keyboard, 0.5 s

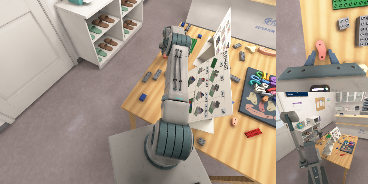R 224 760 830, 10 98 17, 88 -1 -48, 43. Base. Head -16 58. Camera 788, 0 85 53, 100 0 0

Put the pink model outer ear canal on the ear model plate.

> r3 x26
